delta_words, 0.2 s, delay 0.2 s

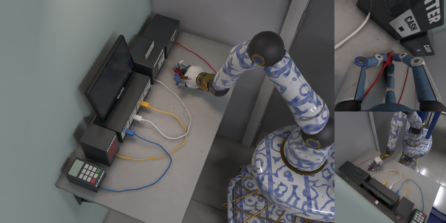R 46 1281 957, -53 54 66, 51 -42 75, 18, tips 0 -17 146, 13 8 145, -15 10 147. Camera 1300, 0 86 51, 100 0 0

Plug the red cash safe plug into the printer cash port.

R right 1 up 1 away 1 tipaway 0 close 18t500507497i492495496m510491494
